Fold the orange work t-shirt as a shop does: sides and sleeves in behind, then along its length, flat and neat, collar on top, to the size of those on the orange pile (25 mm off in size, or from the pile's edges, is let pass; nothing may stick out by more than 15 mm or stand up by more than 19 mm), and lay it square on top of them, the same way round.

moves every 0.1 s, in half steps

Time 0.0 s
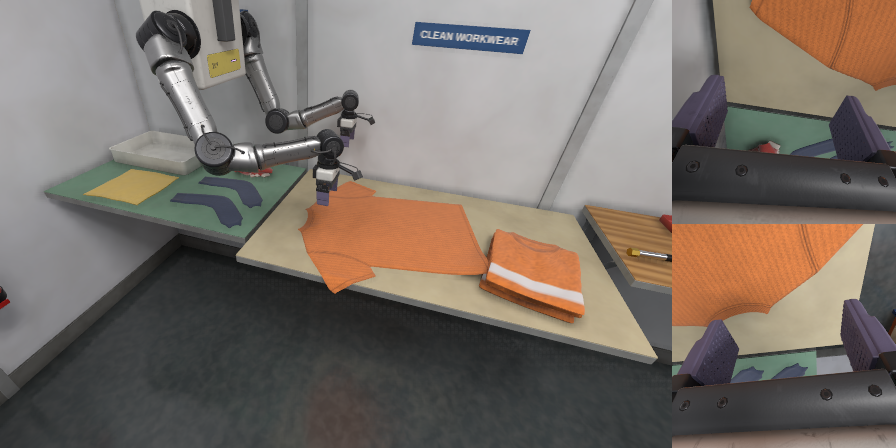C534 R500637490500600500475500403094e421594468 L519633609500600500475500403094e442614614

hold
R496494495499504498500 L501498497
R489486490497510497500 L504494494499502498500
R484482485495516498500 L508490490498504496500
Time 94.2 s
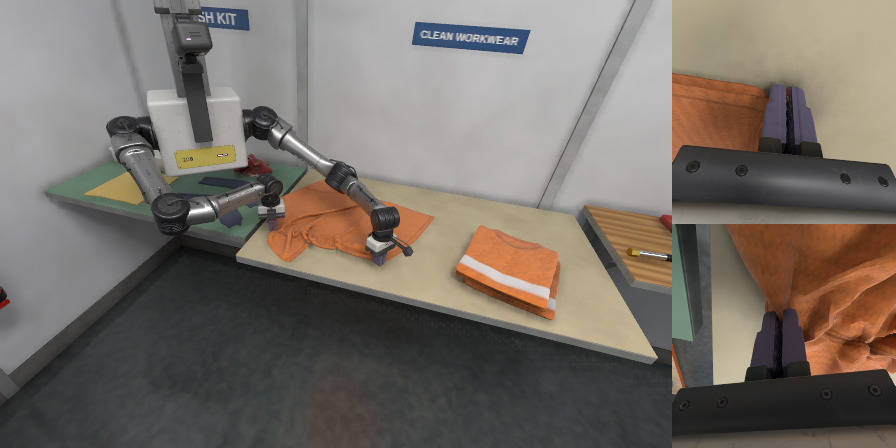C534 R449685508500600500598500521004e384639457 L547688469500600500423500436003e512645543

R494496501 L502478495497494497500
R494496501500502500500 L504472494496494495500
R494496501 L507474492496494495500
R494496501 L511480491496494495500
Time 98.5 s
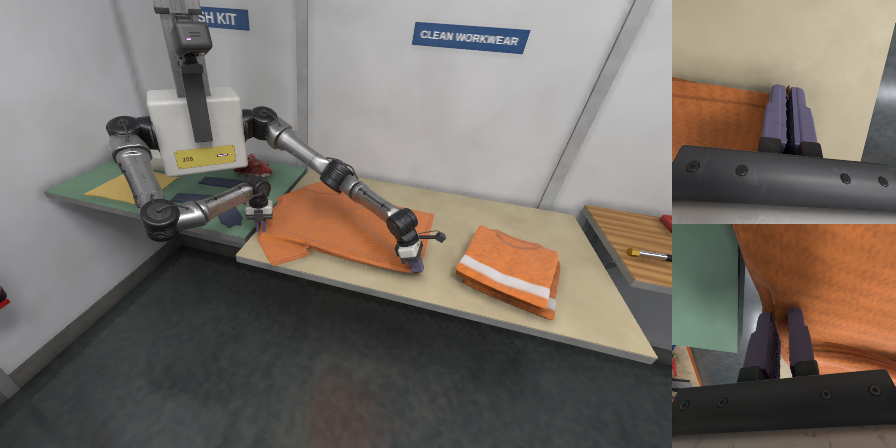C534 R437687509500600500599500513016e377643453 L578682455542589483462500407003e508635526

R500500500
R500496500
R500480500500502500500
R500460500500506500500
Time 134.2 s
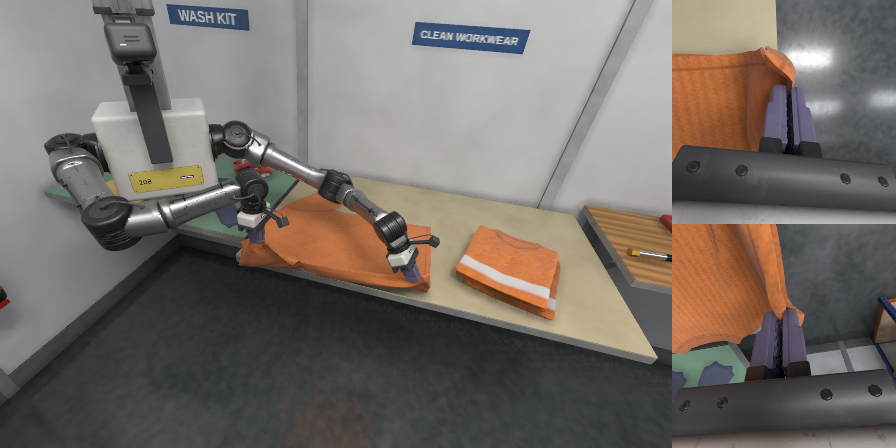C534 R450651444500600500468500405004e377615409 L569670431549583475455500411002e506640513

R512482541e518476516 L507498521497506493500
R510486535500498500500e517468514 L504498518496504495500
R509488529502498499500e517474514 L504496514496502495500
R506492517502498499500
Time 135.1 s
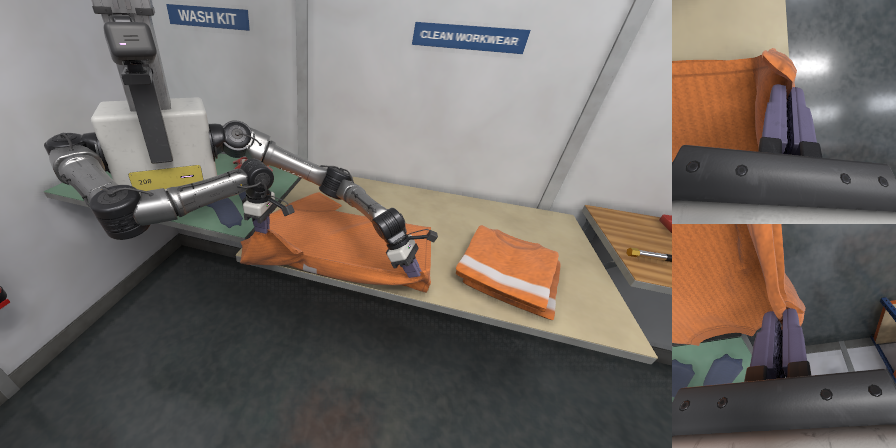C534 R452647453500600500471500404004e381609413 L570670435553580471452500412002e507639520

R501500497 L501500497 B499500500
R499500494 L500500496 B498501500
R497500493 L497502495 B498503500
R498500492 L498500492 B497503500
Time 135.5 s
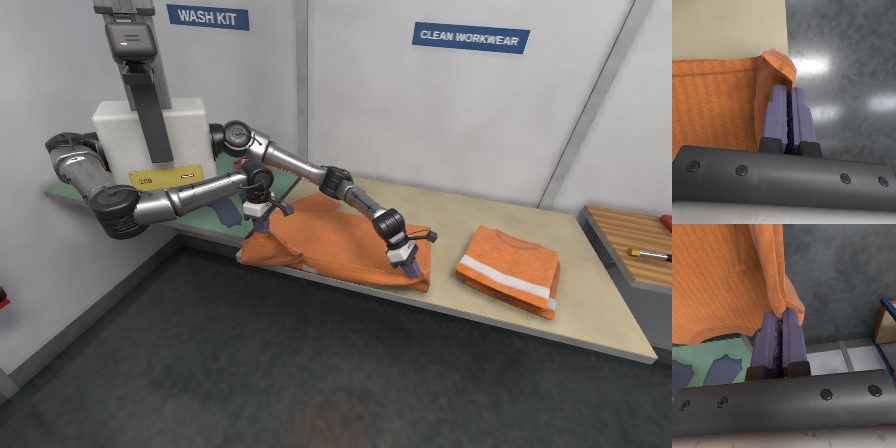C534 R452647452500600500471500404004e381609413 L570670435552580471452500412002e507639520

R499500489 L499498489 B495503500
R494500487 L494502487 B494504500
R494500487 L493502485 B494505500
R495500485 L497498484 B494506500
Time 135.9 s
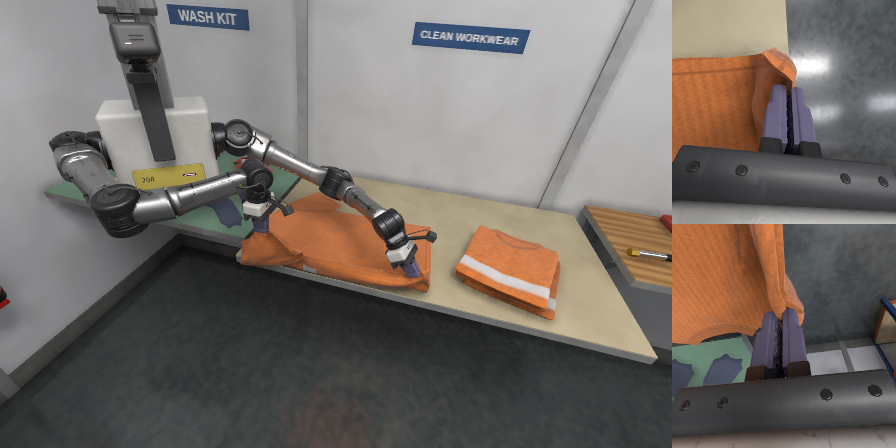C534 R452648453500600500471500404004e380609415 L570670435552580471452500412002e507640520

R497500479 L498498481 B492506500
R494500478 L494500478 B491507500
R491500480 L490502478 B491508500
R494500478 L494500478 B490508501
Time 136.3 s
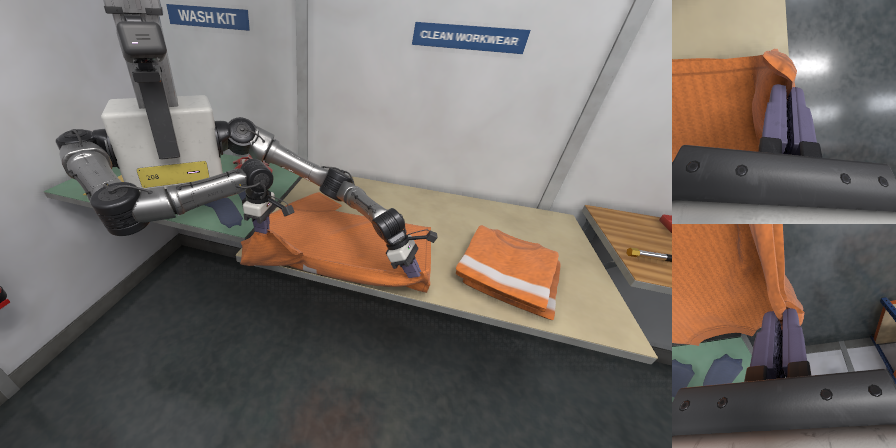C534 R452648453500600500471500404004e379610417 L570670435552580471452500412002e508641520

R495498474 L495498476 B490508501
R493500475 L492500473 B489509500
R492500473 L491500471 B489509500
R491500471 L491500471 B488510500
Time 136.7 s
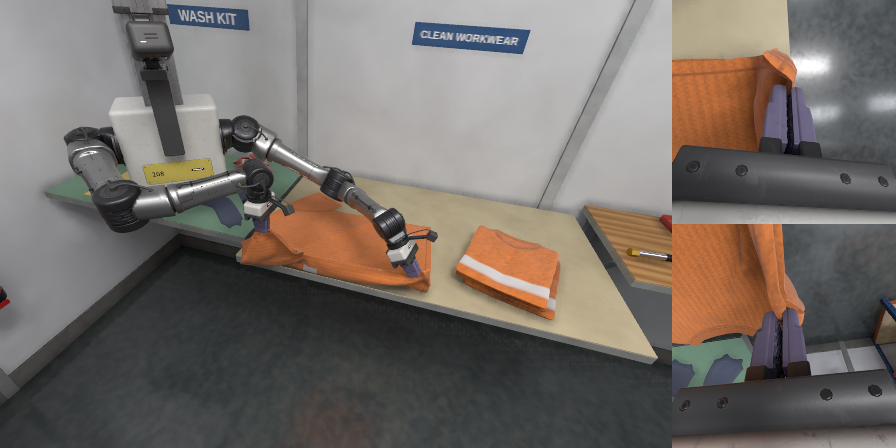C534 R452647453500600500471500404004e378610420 L570670435553580472452500412002e508641521

R490500469 L493498470 B488510500
R491500471 L491500471 B488510500
R490500469 L490500469 B487510500
R491500467 L489500467 B487511500
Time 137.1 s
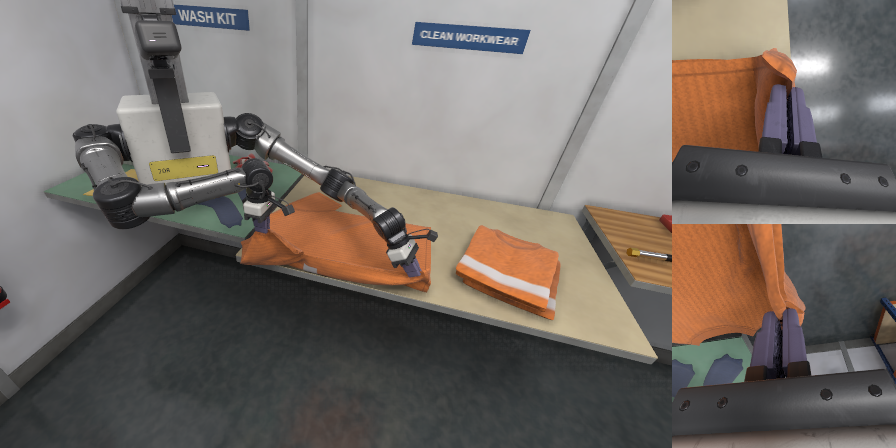C534 R452647453500600500471500404004e376610424 L570670435552580471452500412002e508641521

R490500469 L490500469 B487511500
R493500470 L494498468 B487511501
R490500469 L490500469 B487511501
R491500467 L489500467 B487510500
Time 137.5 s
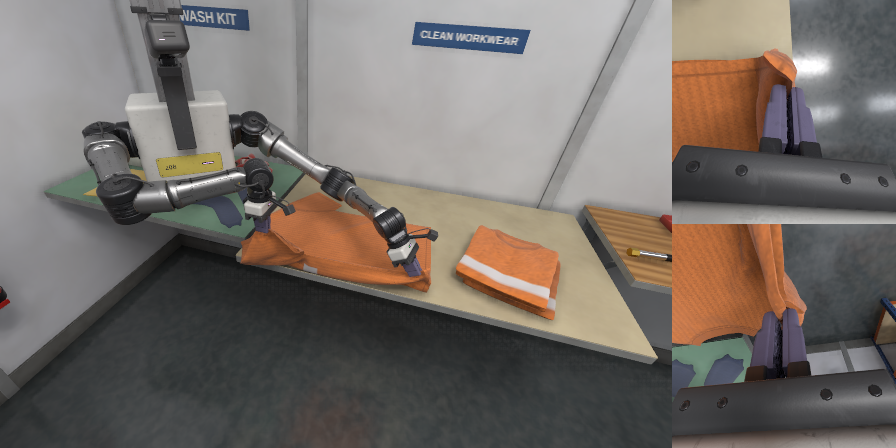C534 R453647453500600500471500404004e375610429 L570670436553580472453500412002e508641521

R490500469 L490502469 B487510500
R490500469498500501500 L489500467 B488511500
R492500468 L493498470 B488511500
R495498469 L496498471 B488509500
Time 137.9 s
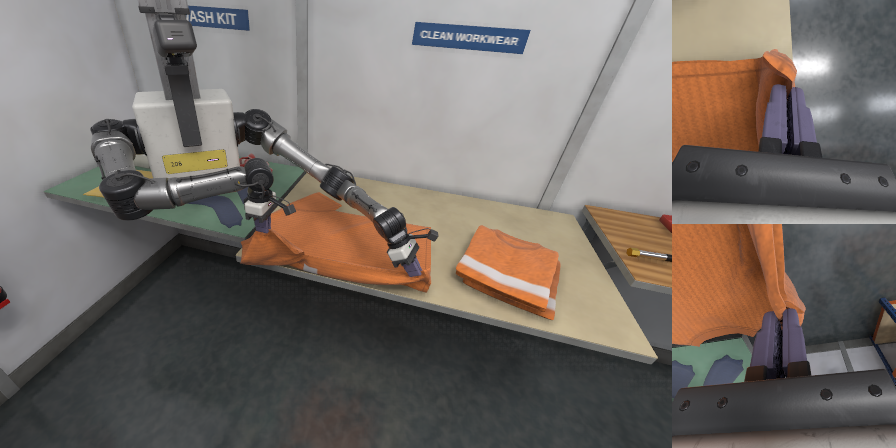C534 R453647453500600500471500404004e374610433 L571670436553580471453500412002e508640521

R490500474 L492500473 B488509500
R488500475 L487502473 B489509500
R495500474 L493500475 B490509501
R495500476 L495498476 B490509501
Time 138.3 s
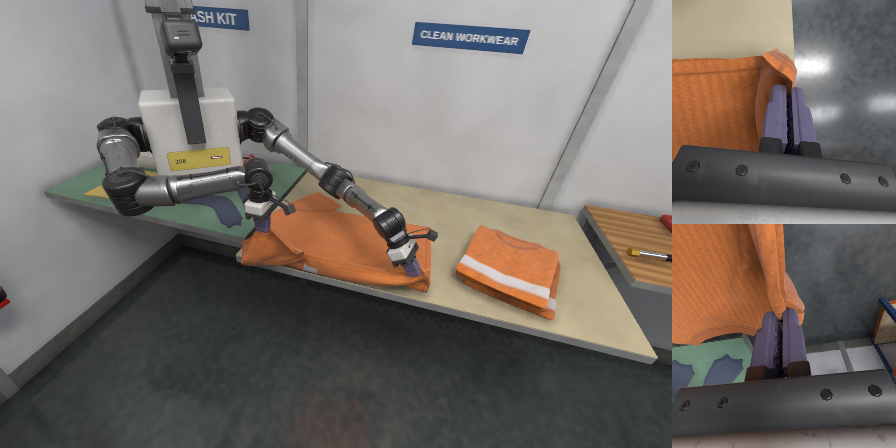C534 R453647454500600500472500404004e373610438 L571670437553580472453500412002e507638521

R494500477e488494492 L495498476 B490508500
R493500479e493492494 L493502479 B491507500
R493500479 L492502482 B492506500
R496498482 L495496480 B493506500
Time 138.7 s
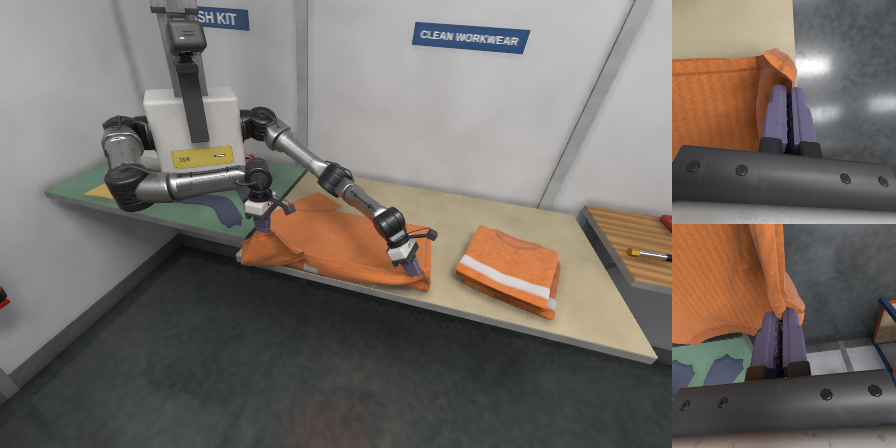C534 R453647454500600500471500404004e372609441 L570670437553580472453500412002e506637521

R497500484 L497498484 B494506500
R499500487 L499500487 B495504500
R495500489 L495500489 B495503500
R495500489 L493502490 B496503500
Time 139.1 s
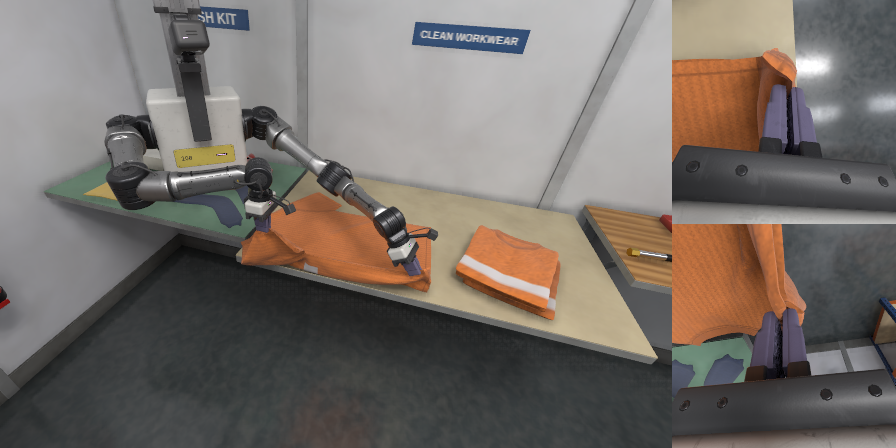C534 R453647454500600500471500404004e372609444 L570670437553580472453500412002e505635521

R498500492 L497500493 B497503500
L503498497
R499500498
R497500497
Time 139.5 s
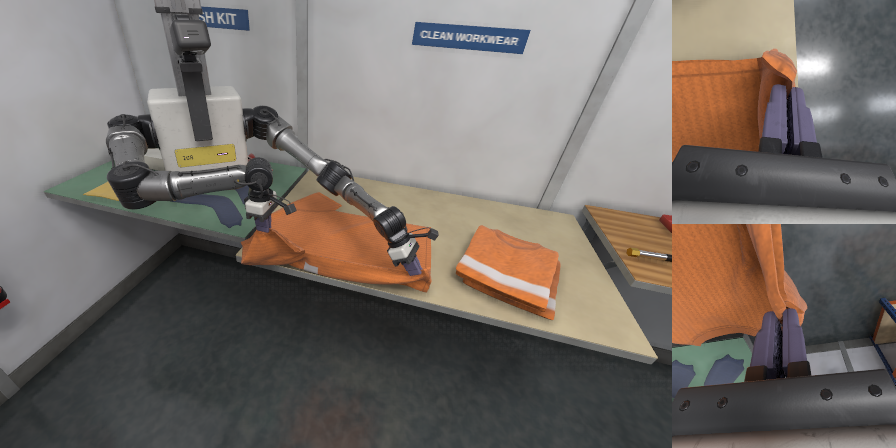C534 R453647454500600500472500404004e372609444 L571670437553580472453500412002e505635521

hold
hold
L502500499
hold
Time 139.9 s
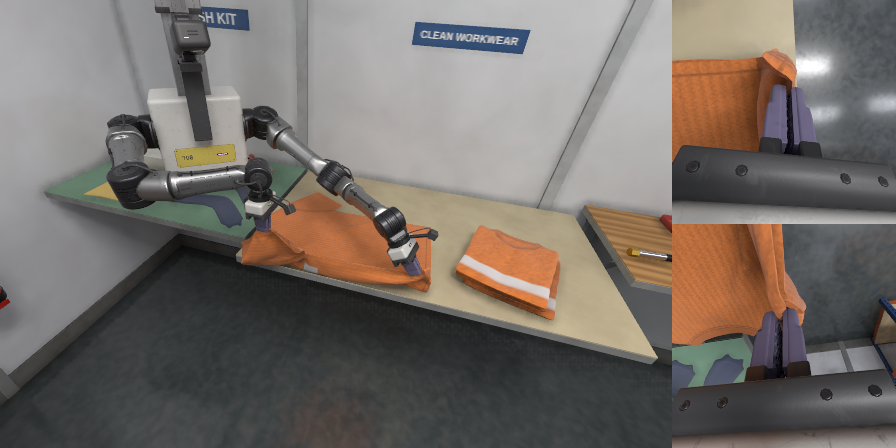C534 R453647454500600500472500404004e372609444 L571670437553580472453500412002e505635520

hold
hold
hold
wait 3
R502498510 L502500504
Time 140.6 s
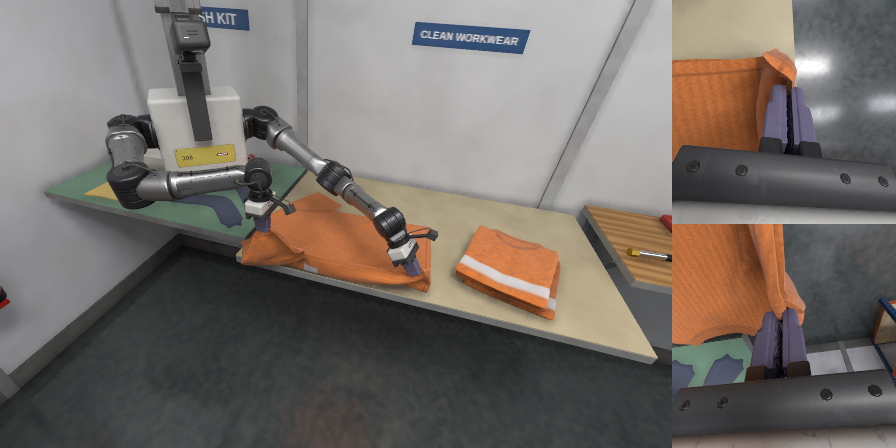C534 R453647454500600500472500404004e372609444 L571670437553580472453500412002e505635520

R506496522500498500500 L501500506
R507496530500496500500 L502500508500498500500
R509496533500496500500 L502500510501498502500
R510494535500496500500 L502498510501498502500
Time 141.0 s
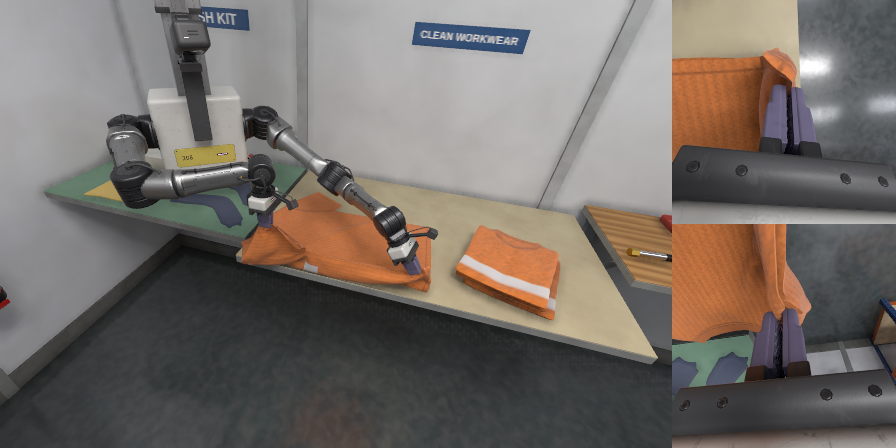C534 R454647460500600500474500404004e374609446 L571670438553580472454500411002e506636522

R510494537500496500500 L502498510
R510496542500496500500 L503500512500498500500
R511500543500496500500 L501502513501496502500
R512506545502496499500 L502502514502496504500
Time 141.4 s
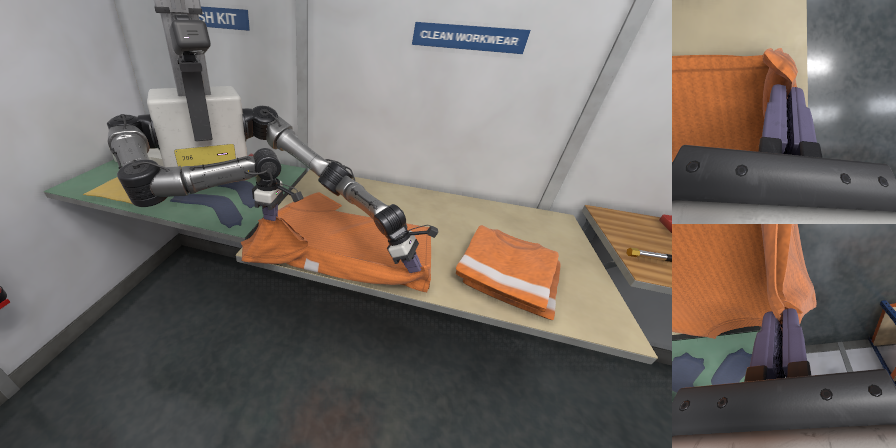C534 R456646469500600499477499403004e378609448 L571670441553581474455500410002e507636524

R513510547502496499500 L505502515502496504500
R514514551500496500500 L505504515502494504500
R514516551500496500500 L504506518502494504500
R514520549500496500500 L505506520502494504500
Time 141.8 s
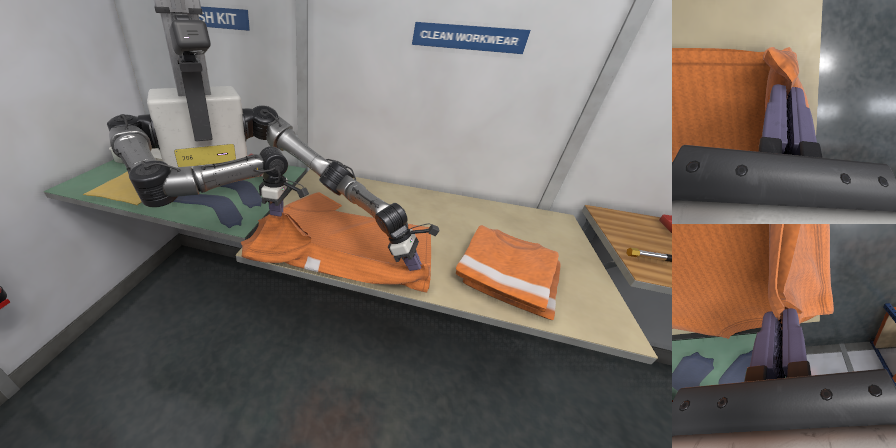C534 R459649479500600500480500402004e383611452 L572671444551583477459500409002e508637526

R514524549500496500500 L505508520502494504500
R515528548500494500500 L506510517503494505500
R515532546500494500500e523510520 L506510517503494505500
R513534542500494500500 L506510517503494505500
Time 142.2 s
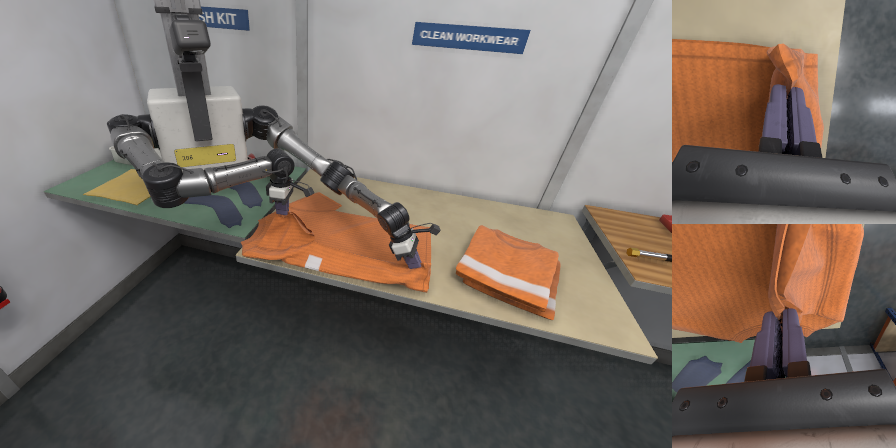C534 R462655490500600500483500401004e388614456 L573673449549585481464500407002e508638527

R511536539500494500500 L504512518503494505500
R510540537500494500500 L503514516502494504500
R510542535500494500500 L505514515502494504500
R510542531 L504514514502492504500
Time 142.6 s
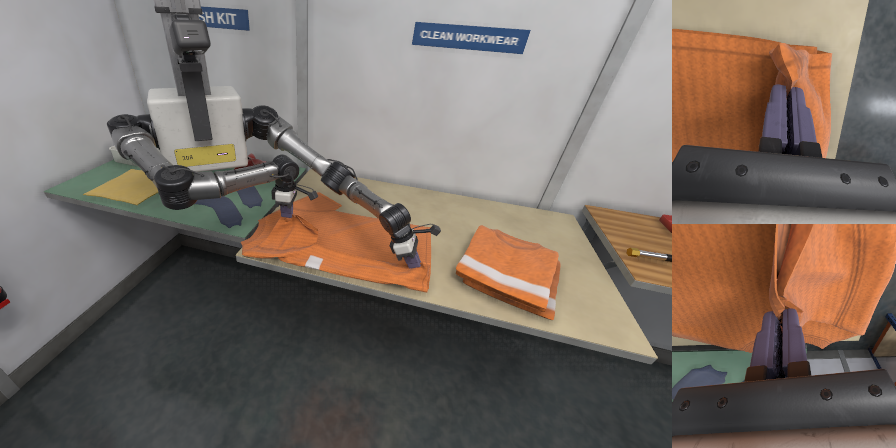C534 R465664498500600500488500401004e392618461 L574676452547587484468500405002e509638529

R508542527502496499500 L503514512502492504500
R508542523500496500500 L503514512502494504500
R507540519500496500500 L503514512502494504500
R507538519500496500500 L502514510502494504500
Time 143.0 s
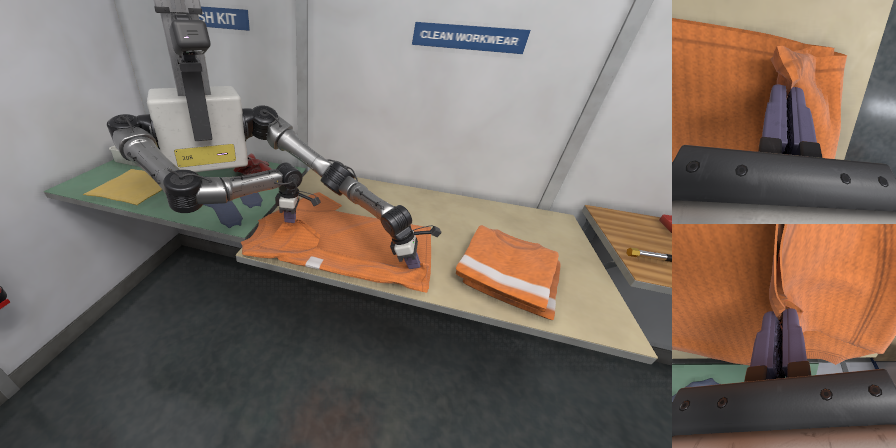C534 R466673503500600500491500400004e395624465 L575679455545588487473500404002e509639529

R505538515500496500500 L502512508500496504500
R502536510500496500500 L503510507500498504500
R502532508500494500500 L503510505
R503528507 L502508504
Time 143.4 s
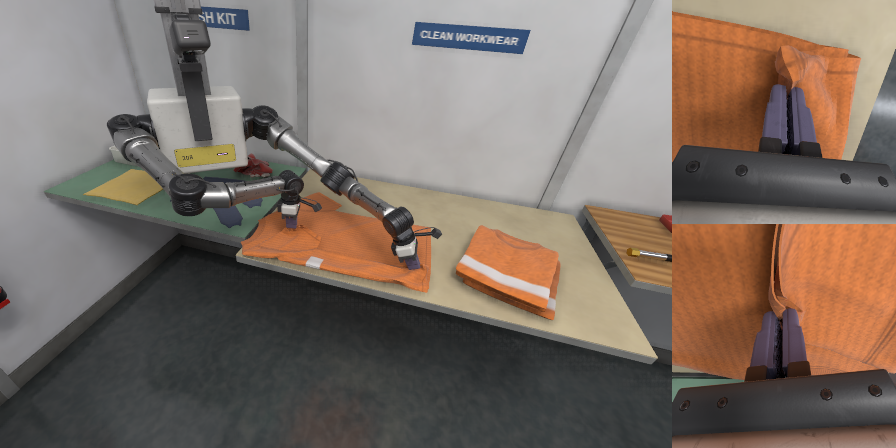C534 R467681506500600500494500400004e396628467 L575681456543590489475500403002e508639529

R503524507500496500500 L500506504501500502500
R502514504
hold
L502500499
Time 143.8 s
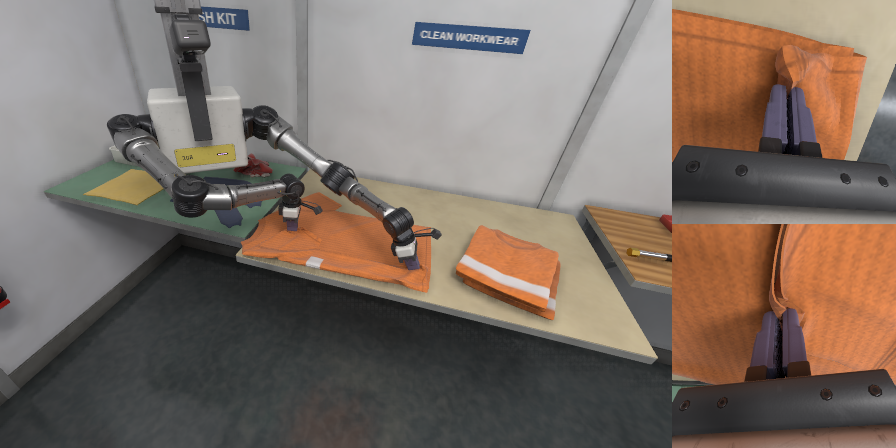C534 R468684507500600500496500400004e396630469 L575682457542590489474500403002e508639529

R500500500
hold
hold
hold
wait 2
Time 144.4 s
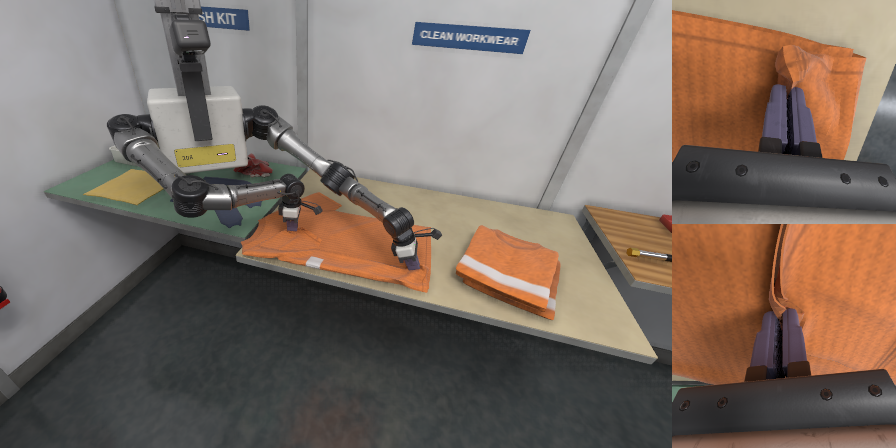C534 R468684507500600500496500400004e396630469 L575682457542590489474500403002e508639529

hold
R501502502500500500526 L501504502500500500528
R502504504 L500508504
R503504505 L501508506
R501502506 L502504508
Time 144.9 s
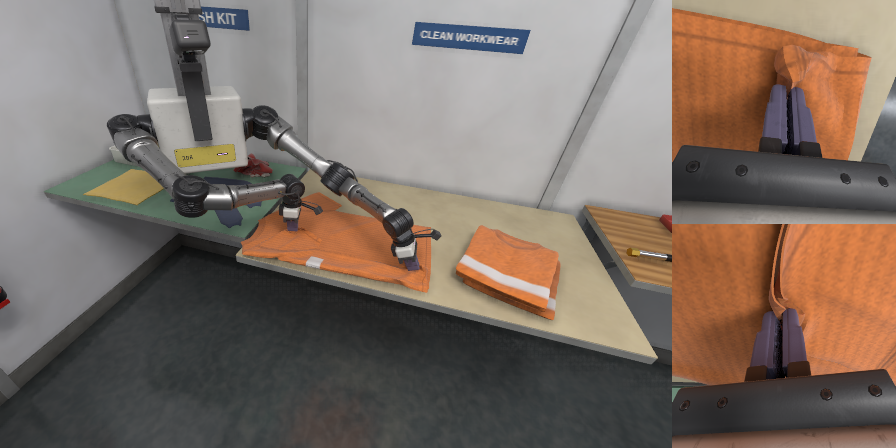C534 R468685508500600500496500400004e396630469 L575683458542590489474500403006e508640529

R501500506 L504498509
R501496506 L503494512
R503486507 L501488513
R503478507 L497478512
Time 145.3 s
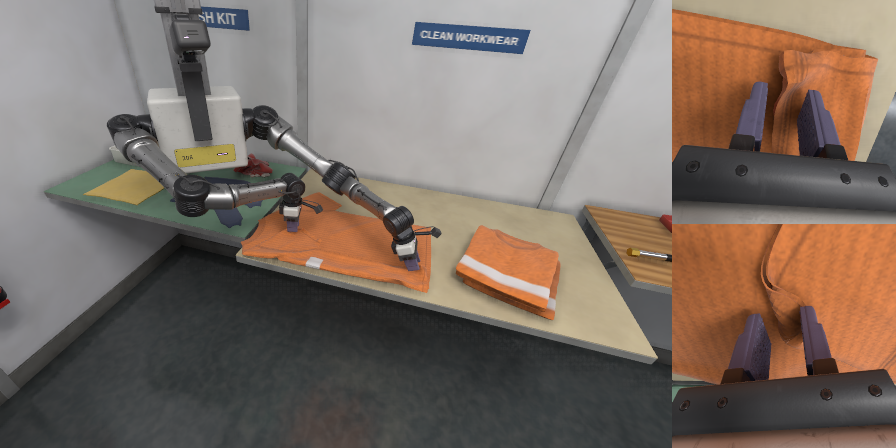C534 R468683509500600500496500400030e397630470 L576682460542590489474500403030e510641532

R501472502e501476493 L493464514501498502500
R499466498e500476491 L488454517503498505500
R498460496e501480493 L484444518502500510500
R497454495e498476490 L479440527502500510500
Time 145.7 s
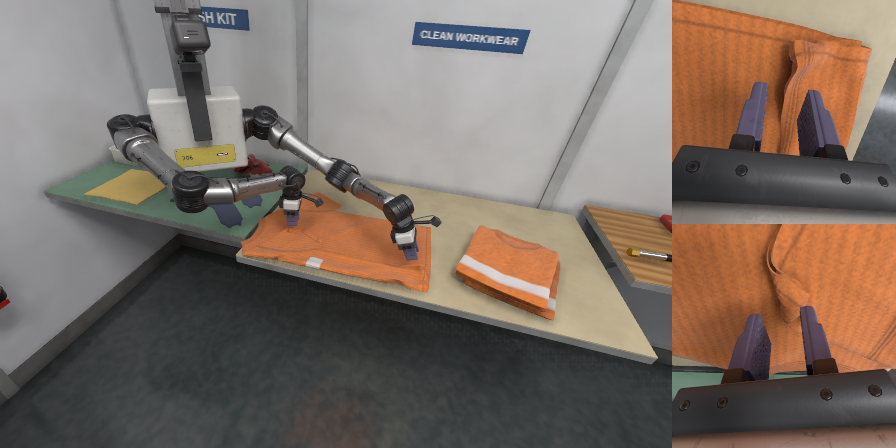C534 R468676509500600500496500400030e397625469 L573672464539592490475500403030e513640537

R499448494 L470452549503500512500
R499446487500502500500 L460468571503500512500
R499456470500506500500 L454474587503500512500e526510591
R499464450500510500500 L451474591504500514500
